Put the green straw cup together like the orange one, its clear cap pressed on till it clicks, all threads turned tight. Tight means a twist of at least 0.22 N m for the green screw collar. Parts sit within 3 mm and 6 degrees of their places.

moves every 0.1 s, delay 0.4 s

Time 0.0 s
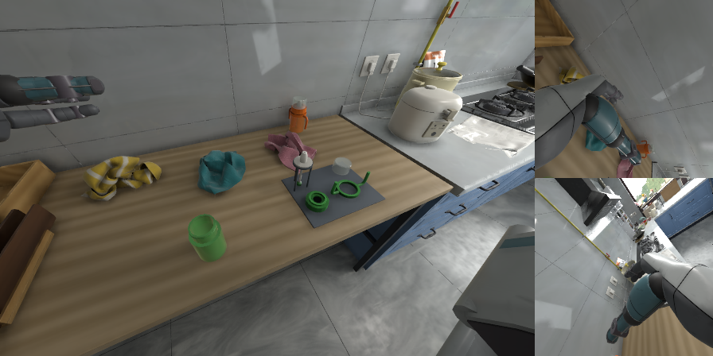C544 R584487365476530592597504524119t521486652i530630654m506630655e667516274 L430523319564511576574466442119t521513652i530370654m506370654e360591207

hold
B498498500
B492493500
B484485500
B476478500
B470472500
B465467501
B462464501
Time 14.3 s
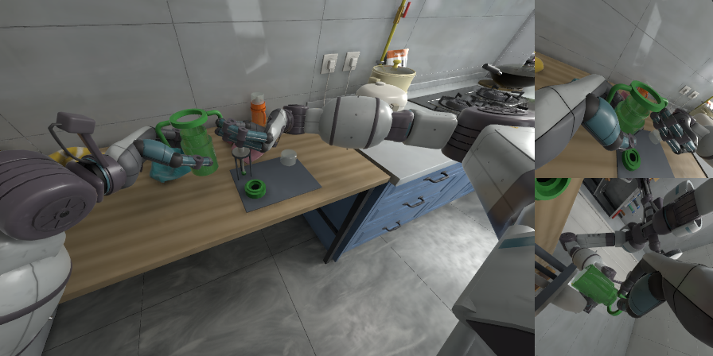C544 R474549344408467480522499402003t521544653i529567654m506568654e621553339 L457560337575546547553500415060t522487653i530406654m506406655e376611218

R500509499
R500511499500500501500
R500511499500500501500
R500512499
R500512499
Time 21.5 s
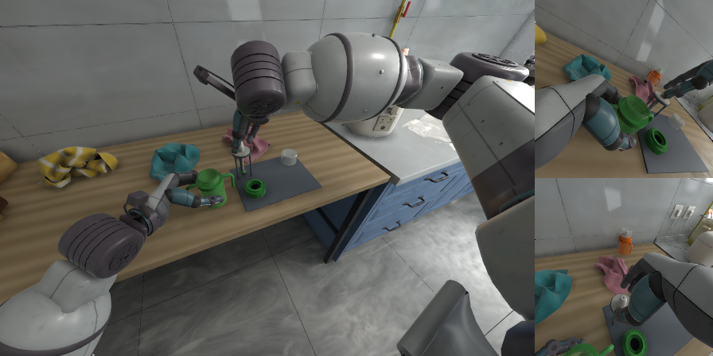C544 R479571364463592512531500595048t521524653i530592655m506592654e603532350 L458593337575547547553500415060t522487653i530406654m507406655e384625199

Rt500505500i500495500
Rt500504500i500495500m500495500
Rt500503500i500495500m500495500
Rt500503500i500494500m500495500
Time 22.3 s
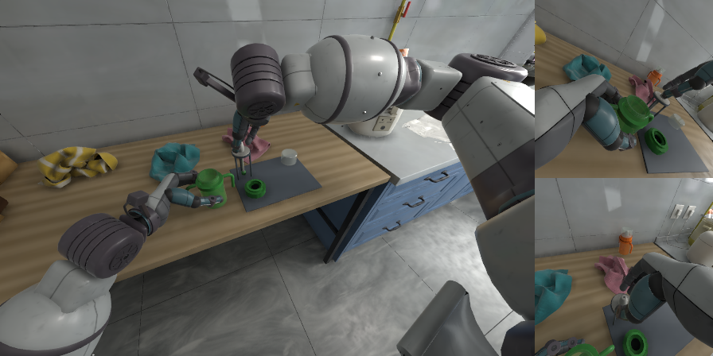C544 R479571364463592512531500595033t521530653i529584655m506584654e603532350 L458593337575547547553500415060t522487653i530406654m507406655e384625199

Rt500504500i500494500m500495500
Rt500504500i500494500m500495500
Rt500504500i500494500m500495500
Rt500504500i500494500m500495500
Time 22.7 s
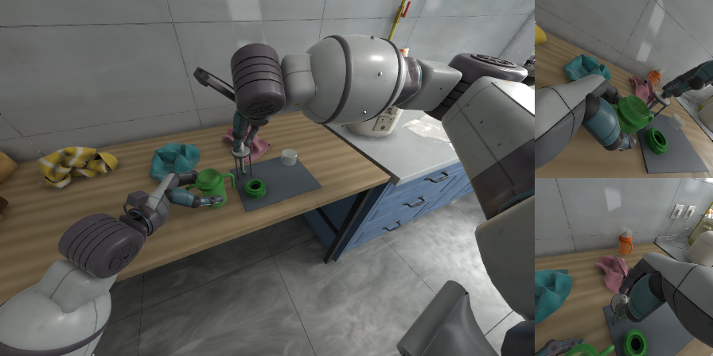C544 R479571364463592512531500595023t521534653i529576655m506578654e603532350 L458593337575547547553500415060t522487653i530406654m507406655e384625199

Rt500499500i500499499m500495500
Rt500499500m500495500
Rm500498500
Rt500507499i500494499m500500499
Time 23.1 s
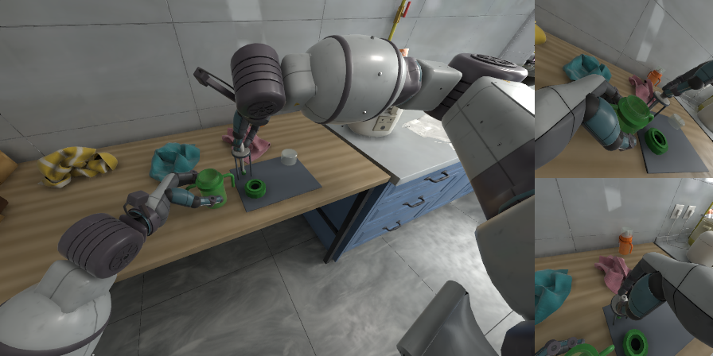C544 R479571364463592512531500595013t522538653i530570655m506572655e603532350 L458593337575547547553500415060t522487653i530406654m507406655e384625199

Rt501512497i500492498m500499498
hold
Ri500492498m500497499
hold
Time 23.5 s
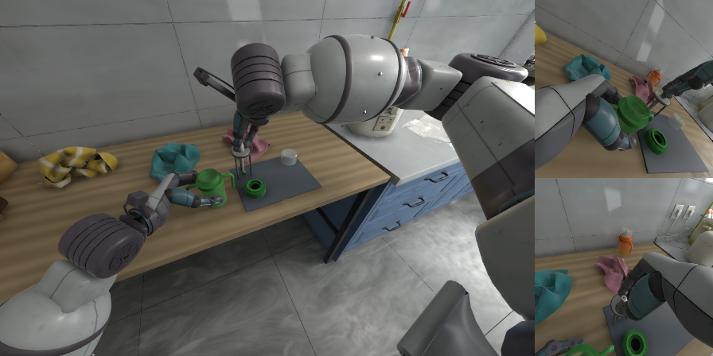C544 R479571364463592512531500595012t522536654i530570654m506569655e603532350 L458593337575547547553500415060t522487653i530406654m507406655e384625199

hold
Rm500498499
hold
R500500500
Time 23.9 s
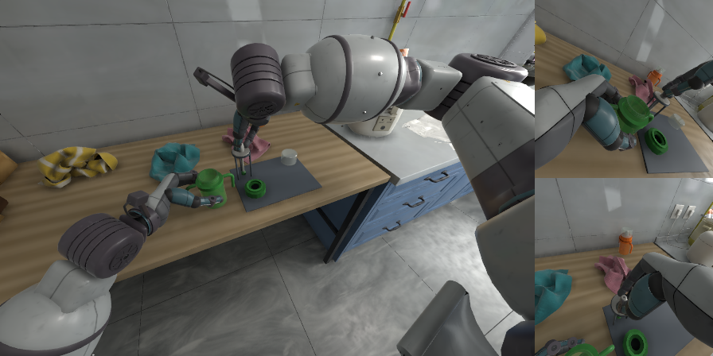C544 R479571364463592512531500595009t521539653i530568655m506569654e603532350 L458593337575547547553500415060t522487653i530406654m507406655e384625199

R500495500
R500487500e500492500
R499474500e498486500 Le498496499
R499463500e496483500
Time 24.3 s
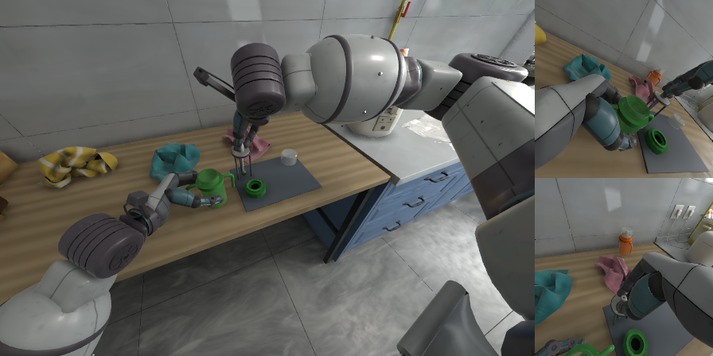C544 R479571364463592512531500595009t521538653i530567655m506568654e603532350 L458593337575547547553500415060t522487653i530406654m507406655e384625199

R499454500t502511497i499492496e495480500
R498455497t502512497e493480501 Le500501499
R492458489e484480504
R484466479500501500500i499491497e473479508 Le500500499
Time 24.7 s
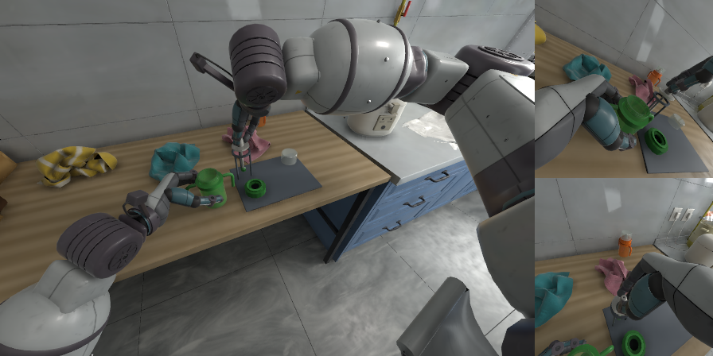C544 R479564364463592512531500595009t521538653i530567655m506569654e603529350 L458593337575547547553500415060t522487653i530406654m507406655e383625199

R474478464500502500500t502513497i499490497e463468509
R467488453500502500500m500497499e452452505
R466493451500502499500t503513497i500489496e448454504
R470496456500502499500e450467504
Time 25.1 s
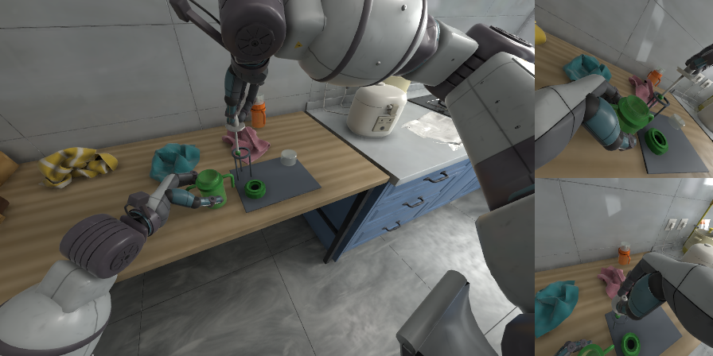C544 R477548361463592512531500595009t521539653i530568654m506569654e599522351 L457594337575547547553500415060t522487653i530406654m507406654e383624199

R479499470e463480502
R488500482e478485499
R495500493e491491498
hold
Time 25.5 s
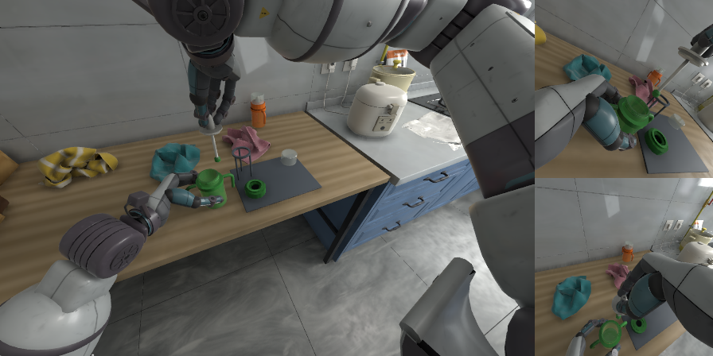C544 R465542343463592514534500594008t521539653i530568655m505568654e583506353 L458593337575547547553500415060t522487653i530406654m507406654e383624199

hold
hold
L500501500
hold
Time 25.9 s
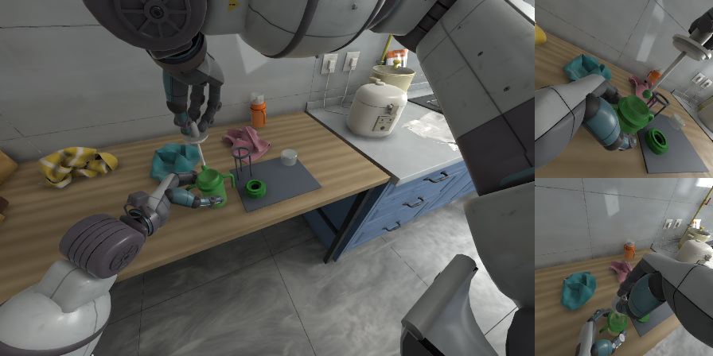C544 R460542336463592514535500594008t521539653i530567655m505568654e571500353 L458593337575547547553500415060t522487653i530406654m507406654e383624199

hold
R500503500
R500507501
R500516501499501499500
R500524502
R500534501500500499500e498509503
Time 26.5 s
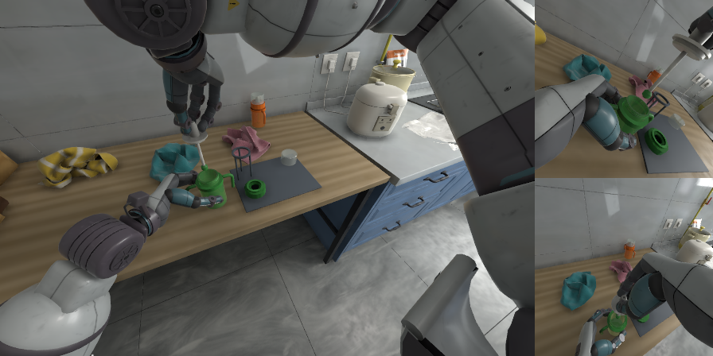C544 R460542337463592513534500594008t521539653i530567655m505568654e572500353 L458593337575547547553500415060t522487653i530406654m507406654e383624199

R500541501e500502501
R500541500e497503501
R500537500e496509503
R501529500
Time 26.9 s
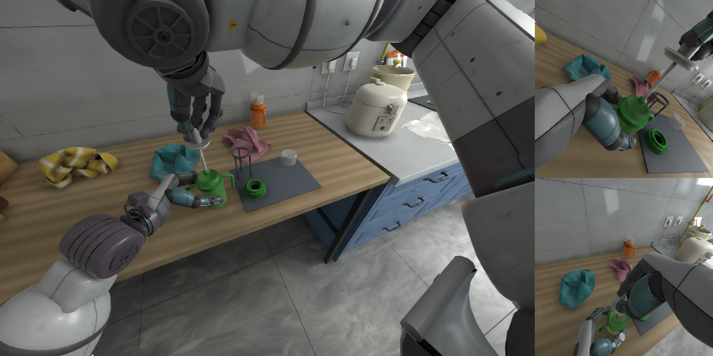C544 R460546337464592513535501594008t521539653i530567655m505568654e571502354 L458593337575547547553500415060t522487653i530406654m507406654e383624199

R500519501
R500510500
R500504500
hold
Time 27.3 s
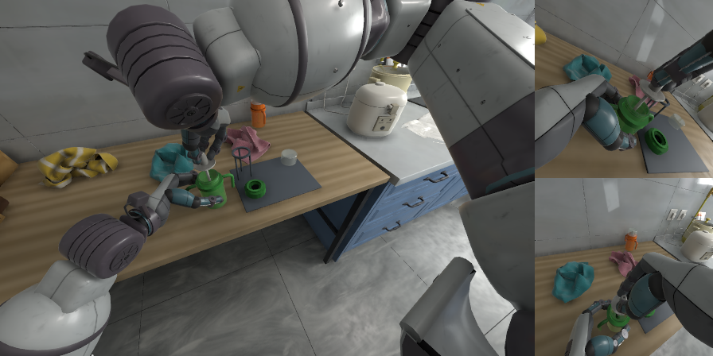C544 R460564337465593513535500594008t521539653i530567655m505568654e570505355 L458593337575547547553500415060t522487653i530406654m507406654e383624199

Ri499488495m501498499
hold
hold
hold
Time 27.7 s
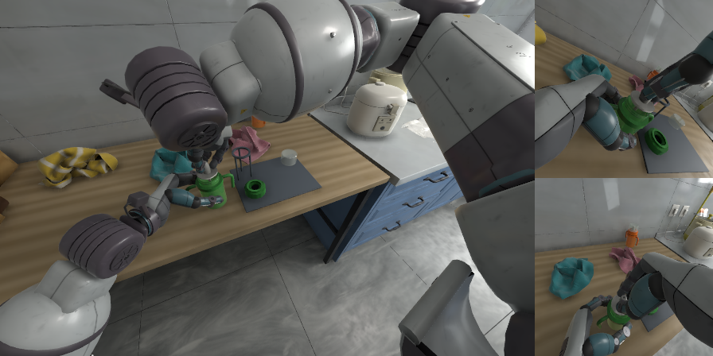C544 R460569337464593513535500594008t521539653i530567655m505568654e569508356 L458593337575547547553500415060t522487653i530406654m507406654e383624199

R499501500500500499500
R499503500
R499504500
R500505500499500500500
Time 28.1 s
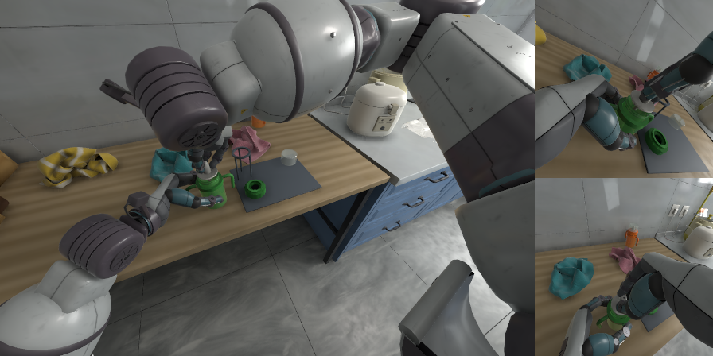C544 R460569337465593513535500594009t521538653i530567655m506568654e569508356 L458593337575547547553500415060t522487653i530406654m507406654e383624199

R500505500
R500505500
Rt503511497i499492497m500499499
R500502500t501504499i500497499m500499500
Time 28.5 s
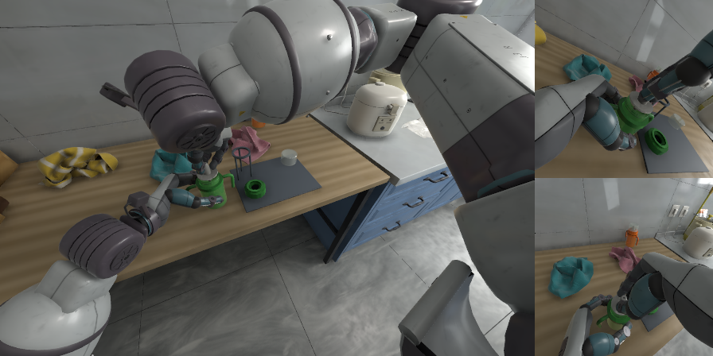C544 R460570337465593513535500594009t521538653i530567655m506569654e569508356 L458593337575547547553500415060t522487653i530406654m507406654e383624199

Rt500499500i500501500m500501500
hold
Rt500499500m500501500 Lt502472496i499516497
Rt500499500i500501500m500501500
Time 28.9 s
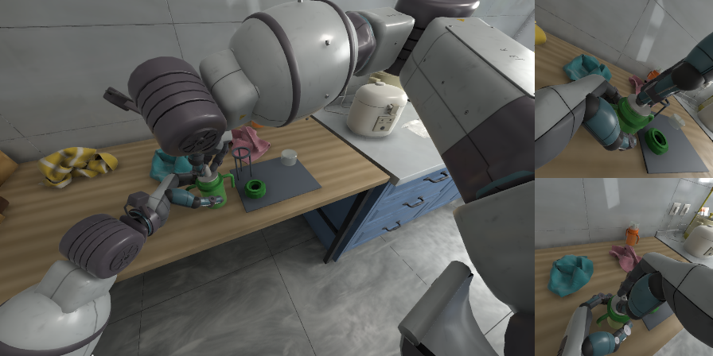C544 R460572337465593512535501594009t521538653i530567655m506569654e568509357 L458593337575547547553500415060t522487653i530406654m507406654e383624199

Rt500497500i500503500m500504500
Rt500494500i500509500m500509500
Rt500492499i500514499m500512500
Rt500493500i500513500m500511500
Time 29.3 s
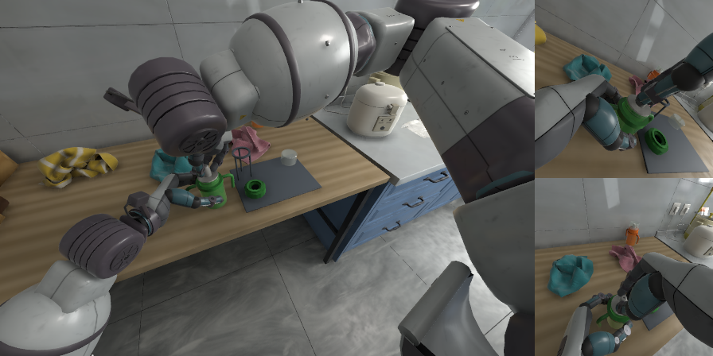C544 R460572337465593512535501594012t521537654i530569655m506570654e568509357 L458593337575547547553500415060t522487653i529406654m507406654e383624199

Rt500497500m500507500
Rt501500500
Rt501502500
Rt500503500
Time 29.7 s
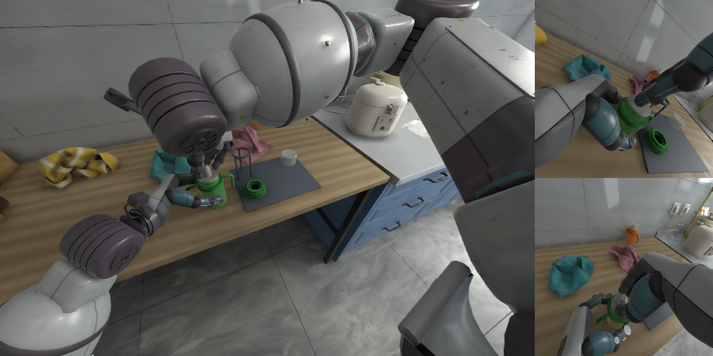C544 R460572337465593512535501594029t521530653i530579654m506580654e568509357 L458593337575547547553500415060t523487653i529406654m507406654e383624199

Rt500502500
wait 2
R502495500 Lt502460492i500524495m500515495
R505489500500501499500t500498500i499502500m500502500 Lt502457491i500525494m500516495
R512481501499503497500t500495500i499506500m500506500 Lt502456490i500526494
R520477504498507494500t500492500i500509500m500509500 Lm500516495
R530482509495511490500t500490500i500510500m500510500e513482493
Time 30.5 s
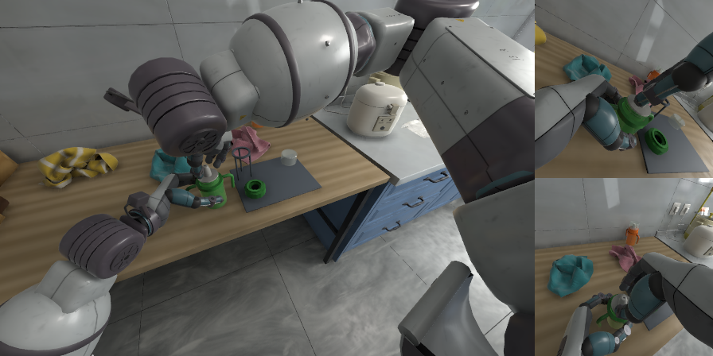C544 R460572337465593512535501594034t521530653i530585655m506585654e568509357 L458593337575547547553500415060t523487653i529406654m507406654e383624199

R537495513493515487500t500489500i500511500m500511500e512477491
R540516516492517485500t500488500i500511500m500511500e509486494
R538532517492517485500t500488500i500511500m500511500e505493497
R533546515492514487500t500489500i500511500m500511500e503501500
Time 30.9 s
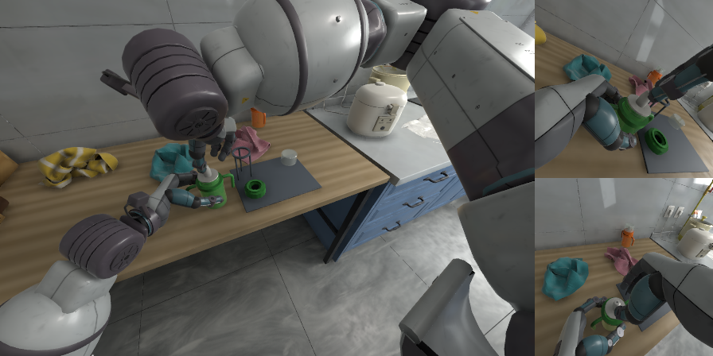C544 R465565338469594512539501592044t521526653i530590655m506591654e571506355 L458593337575547547553500415060t523486653i530407654m506406654e383624199

R526547512493512490500t500490500i500510500m500510500e500509503
R518539508495508493500e498512504
R511528505497505496500e499512504
R505514502
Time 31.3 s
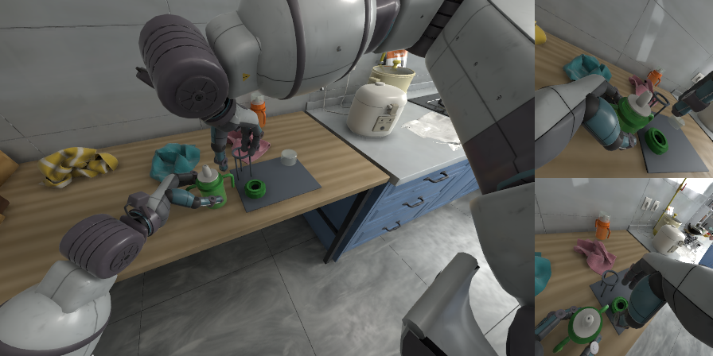C544 R480570343489599507558501582072t521512653i530604655m506604654e576501353 L458593337575547547553500415060t522486653i530407654m506406654e383624199

R502506500500501499500
R500501500
hold
hold
